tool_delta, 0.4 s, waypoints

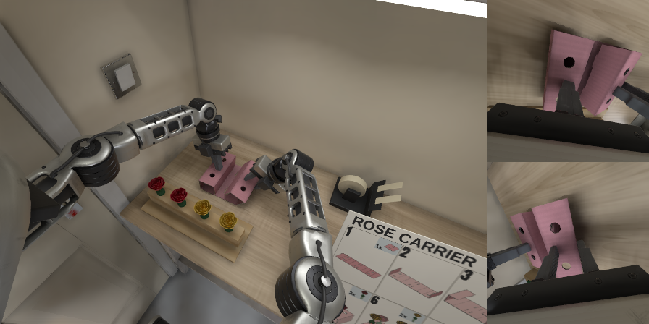R 44 599 419, -48 82 31, 74 57 -37, 35. L -69 589 475, 17 97 -15, 87 -22 -44, 0. Camera 655, 2 77 64, 100 -2 0

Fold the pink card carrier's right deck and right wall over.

R498474511494502500504 L499501505500500500501
